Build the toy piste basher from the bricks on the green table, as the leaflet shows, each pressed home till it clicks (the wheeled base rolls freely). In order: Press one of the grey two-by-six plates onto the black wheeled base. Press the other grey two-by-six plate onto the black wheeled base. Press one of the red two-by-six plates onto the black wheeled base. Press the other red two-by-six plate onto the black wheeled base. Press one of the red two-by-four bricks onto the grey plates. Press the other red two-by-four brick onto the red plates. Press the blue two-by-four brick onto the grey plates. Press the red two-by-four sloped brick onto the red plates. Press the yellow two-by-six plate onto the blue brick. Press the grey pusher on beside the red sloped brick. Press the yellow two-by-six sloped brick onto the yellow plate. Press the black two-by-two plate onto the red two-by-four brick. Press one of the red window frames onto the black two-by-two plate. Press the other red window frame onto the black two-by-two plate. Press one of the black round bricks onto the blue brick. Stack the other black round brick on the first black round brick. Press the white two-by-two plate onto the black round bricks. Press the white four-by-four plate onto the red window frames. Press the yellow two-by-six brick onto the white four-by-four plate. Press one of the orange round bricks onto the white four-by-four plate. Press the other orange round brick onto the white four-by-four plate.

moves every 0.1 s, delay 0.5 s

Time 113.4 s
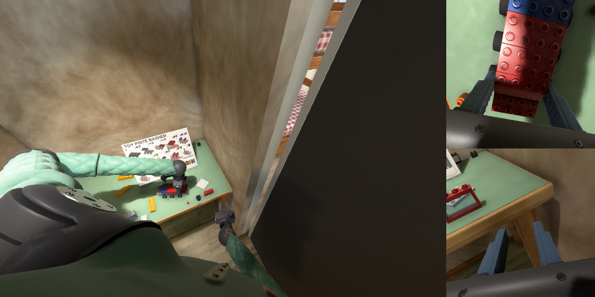C545 R501732356492533594600505506034e581687206 L429719374483599499495500600063e341600327 E525545

L496472500
L487467501
L471470502
L454480502498501499500
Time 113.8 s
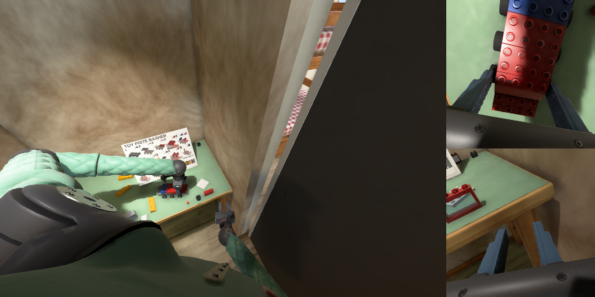C545 R501732356492533594600505506034e581687206 L429718374483599499495501600073e341600327 E525545

L440492501497502498537
L436501497496505496500
L437506493496509495500
L437508488496511495500
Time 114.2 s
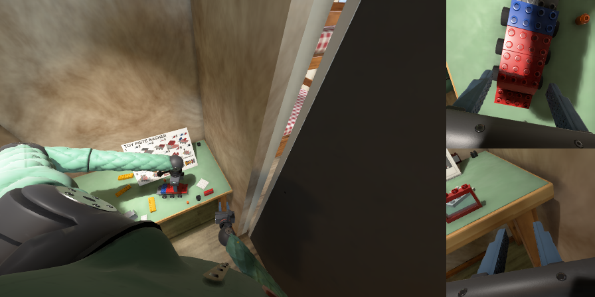C545 R501732356492533594600505506034e581687206 L424706375483599499495500600073e336589326 E525545

L438509484497512495500
L439510482497512495500
L439510480498512495500
L441510480499512496500
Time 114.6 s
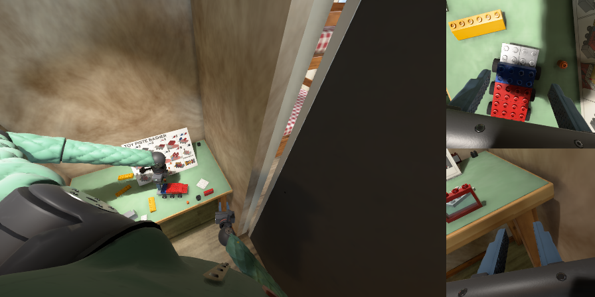C545 R501732356492533594600505506034e581687206 L402706375487599495501505600089e331573323 E525545

L439509482500513497500
L438508488501515497500
L439506498503518497500
L444502514504521497500
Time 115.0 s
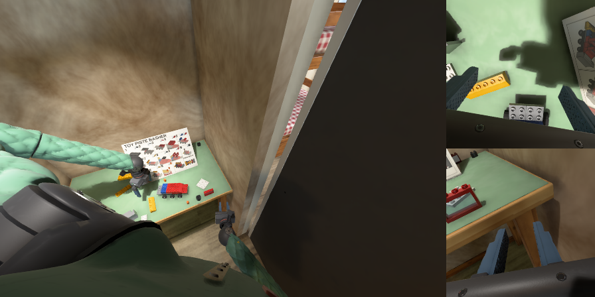C545 R501732356492533594600505506034e581687206 L376711369493599492518509598110e328555319 E525545

L456501526504521497500
L472506529503517498500
L487509522502511499500
L496504511
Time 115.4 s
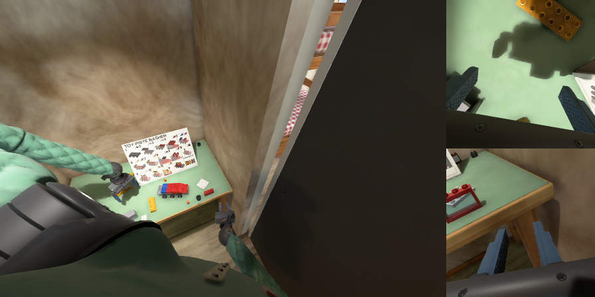C545 R501732356492533594600505506034e582687207 L350715363497600494538507592110e327546318 E525545

L500499502501502500500
L501498498
hold
hold
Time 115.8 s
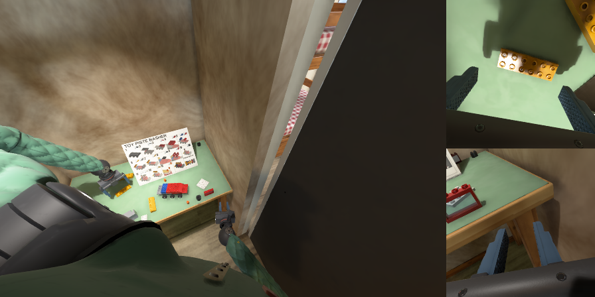C545 R501732356492533594600505506034e582687206 L334718374500600499562501578110e327549318 E525545

hold
hold
L501499499
hold
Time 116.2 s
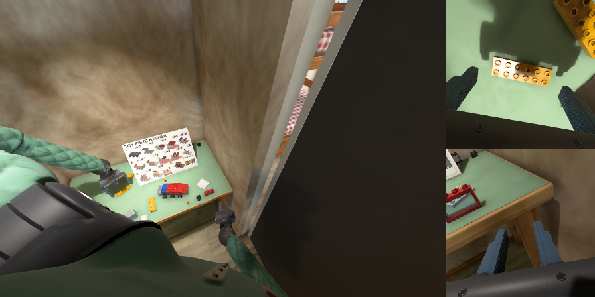C545 R501732356492533594600505506034e582687206 L334719375500600500564500577110e327550318 E525545

hold
L501498499
hold
L501499499
L501510499
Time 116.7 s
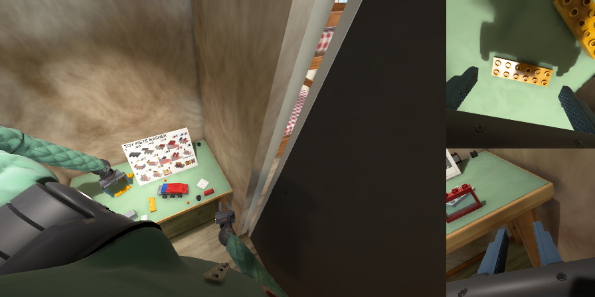C545 R501732356492533594600505506034e582687206 L334719375500600500564500577110e327550318 E525545

L501523500
L501525499
L500517499
L501507499
L501502499500500500460
L501498499500500500460
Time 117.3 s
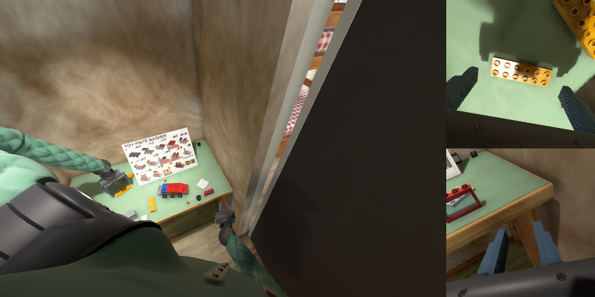C545 R501732356492533594600505506034e582687207 L334720375500600500564500577110e327552318 E525545

L501498499500500500460
L501498499500500501460
L500499499500500501490
L500498498500500500490
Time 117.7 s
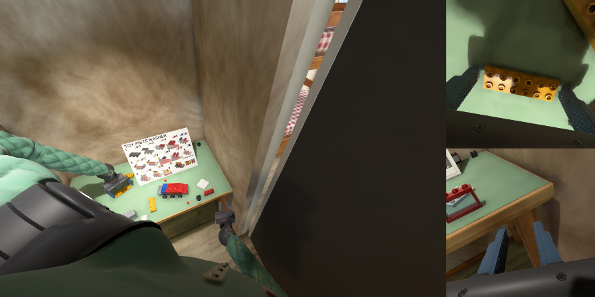C545 R501732356492533594600505506034e582687206 L334729375500600500564500577110e328560318 E525545

L500498498500500500490
hold
hold
L502485493
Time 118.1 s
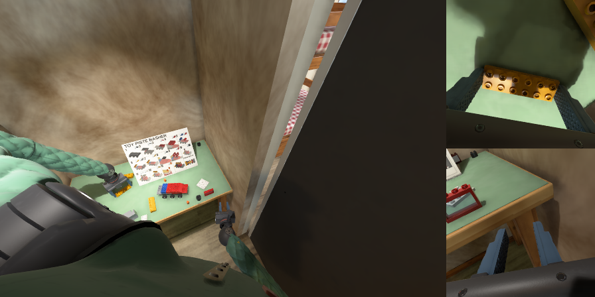C545 R501732356492533594600505506034e582687206 L334729375500600500564500577095e327560318 E525545

L505469485501498500500
L513462472501491500500
L525467459500482500500
L540477474499477500500e500481497
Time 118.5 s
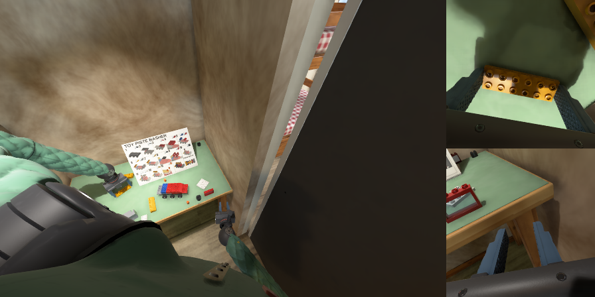C545 R501732356492533594600505506034e582687206 L334729375500600500564500577095e328560318 E525545

L552484501500475500500e499503498
L559489521500477500500
L560490526500480499500
L562490522500483499500
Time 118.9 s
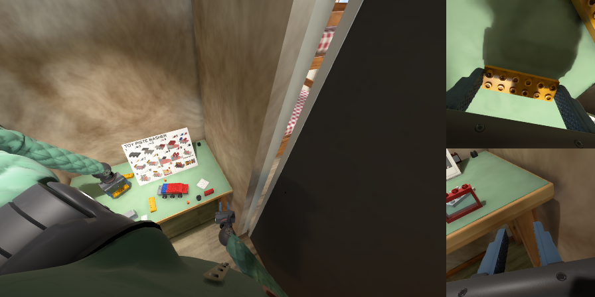C546 R502732356492533594600505506034e582687206 L336720369500600500559500581095e328548318 E525545

L565489514500485500500
L564490505500486500500
L561493499501486500500
L551501496501489500500
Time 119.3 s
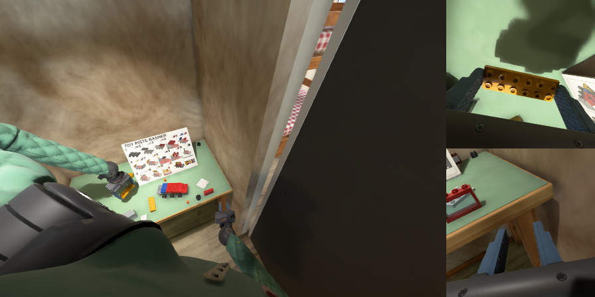C545 R501731356492533594600505506034e582687207 L358711369499600500526500597095e327545318 E525545

L536509496500493500500
L520509497
L508504498
L501499498
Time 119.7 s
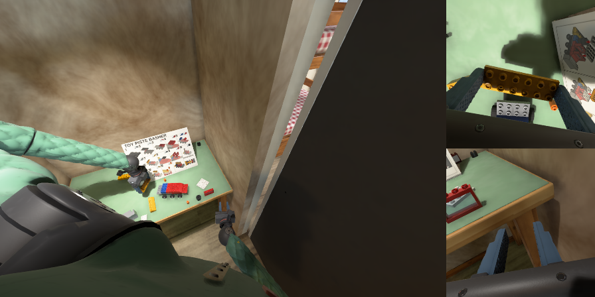C545 R501731356492533594600505506034e582687206 L384708374500600500504500600095e328555319 E525545

hold
hold
hold
hold
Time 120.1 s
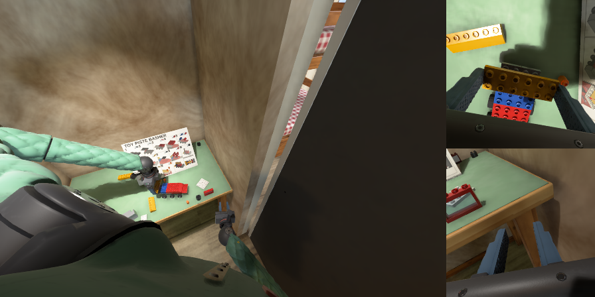C545 R501731356492533594600505506034e581687206 L397711373500600500495500600095e328564320 E525545

L500498498
hold
hold
hold
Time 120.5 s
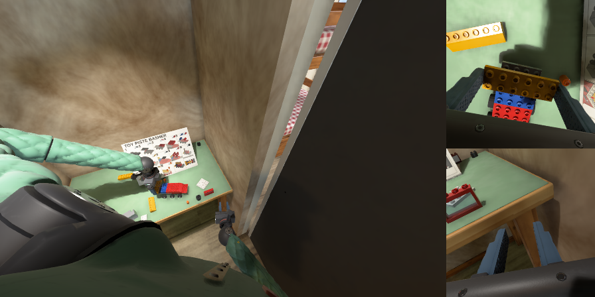C545 R501731356492533594600505506034e582687206 L397711373500600500495500600095e328564320 E525545

L500501499
L501504499501499500500
L501509499
L502512499
L503511498
L503507498
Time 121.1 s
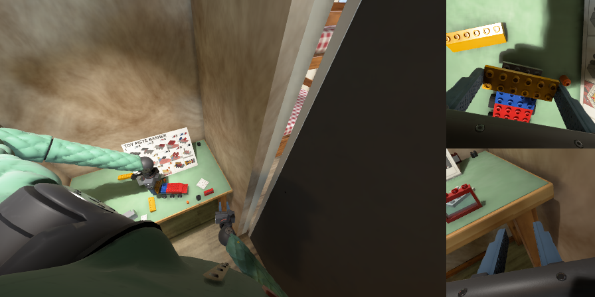C545 R501731356492533594600505506034e582687206 L397711372500600500495500600095e328564320 E525545

L502505498
L502503499
L501501500
hold
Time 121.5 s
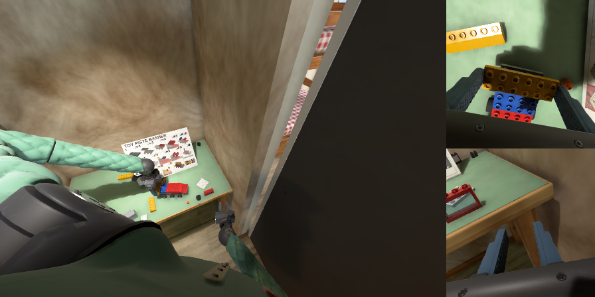C545 R501731356492533594600505506034e581687206 L397715372500600500495500600095e329567321 E525545

hold
L501499500
L501499499
hold
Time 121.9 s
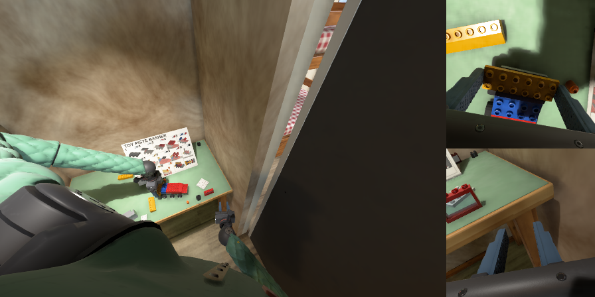C545 R501731356492533594600505506034e582687206 L398718372500600500495500600095e329570321 E525545

L500499498
hold
hold
hold
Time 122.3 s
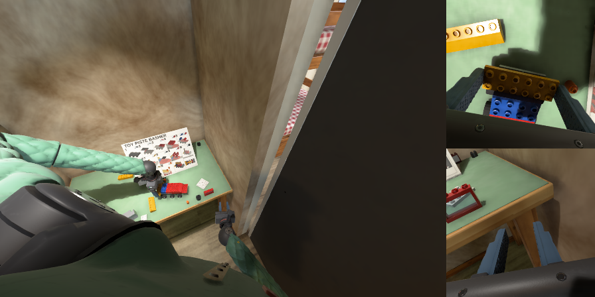C545 R501731356492533594600505506034e581687207 L398718373500600500495500600095e329570321 E525545

L501499499500500500515
hold
hold
hold
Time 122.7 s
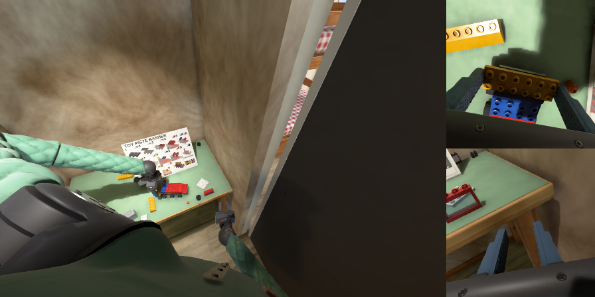C545 R501731356492533594600505506034e581687206 L398718373500600500494500600095e329570321 E525545

hold
L500493498
L500486498
L500480499
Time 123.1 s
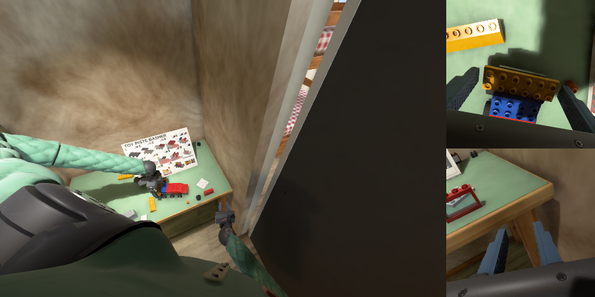C545 R501731356492533594600505506034e582687206 L398718373500600500494500600110e329570321 E525545

L501479499
L504485499500509500500
L508493499501523499500
L511499500502533498500
L513500500502536498500
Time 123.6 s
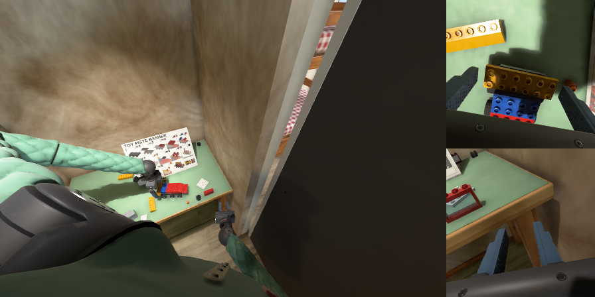C545 R501731356492533594600505506034e582687206 L398716372500600500494500600110e329568321 E525545

L514500499502536498500
L514500499502536498500
L513500499502536498500
L513500499502536498500
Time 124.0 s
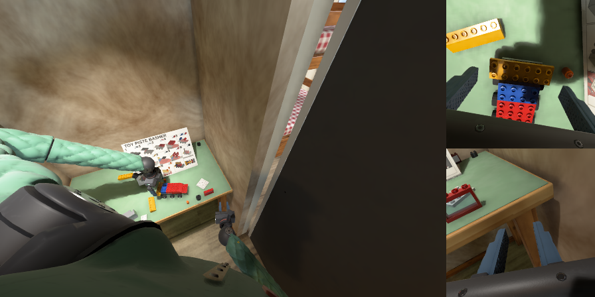C545 R501731356492533594600505506034e581687207 L400710373501600501515499599110e329565321 E525545

L513500499502536498500
L513500499502536498500
L513500499502536498500
L513500499503536498500
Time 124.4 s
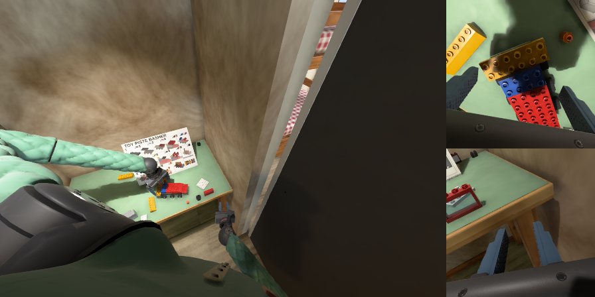C545 R501731356492533594600505506034e582687206 L405711373505600502558496582110e329567321 E525545

L510499499502527498500
L505498499501513499500
L501498499
hold
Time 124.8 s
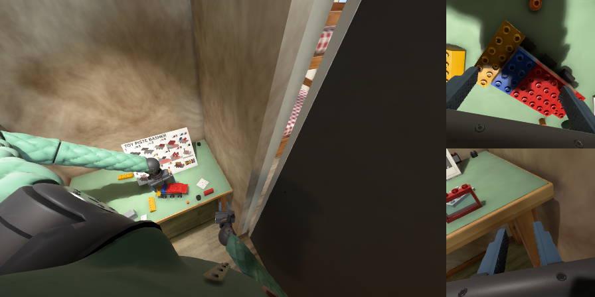C545 R501731356492533594600505506034e581687206 L411712373509600501593491536110e330571322 E525545

hold
L500501499
L501504500
L501507500
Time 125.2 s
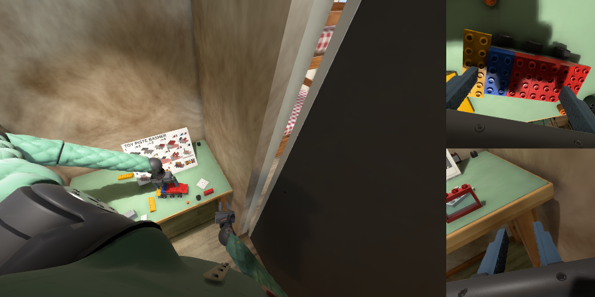C545 R501731356492533594600505506034e581687206 L414712373511599500599489505110e330572322 E525545

L501510500500500498500
L501513499500500496500
L500517499501500495500
L500520499501500495500
hold
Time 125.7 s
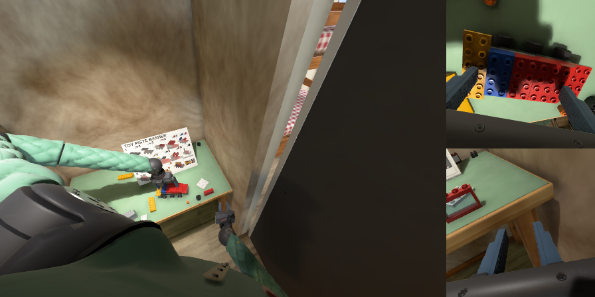C545 R501731356492533594600505506034e581687206 L414714373511599501599489506110e330574322 E525545

L500514499499501498500
L501505499499501502500
L502501499500500502500
L502500499
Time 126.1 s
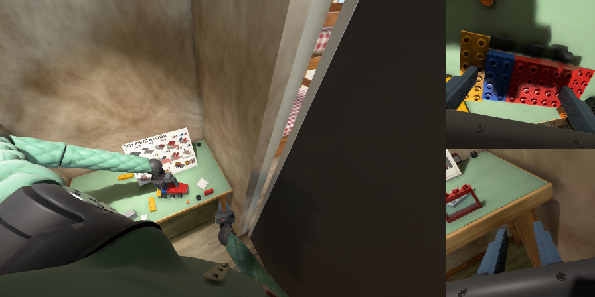C545 R500732357492533594600505506034e580688209 L413715375514599501599486506110e330575324 E525545

hold
L501500499501500501500
hold
hold
